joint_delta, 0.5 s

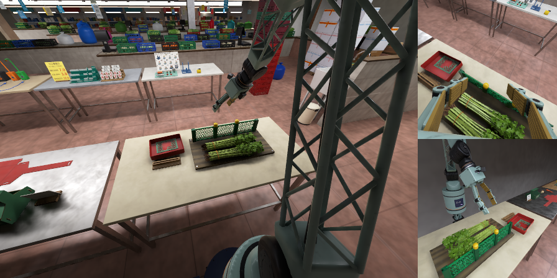R joints 16 27 114 -117 -24 -96, 846 -109 329, 51 23 -83, 41 -91 0, 120. Torso joints 221. Camera 61 189 797, 71 -19 -68, -25 -97 0

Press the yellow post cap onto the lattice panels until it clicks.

done
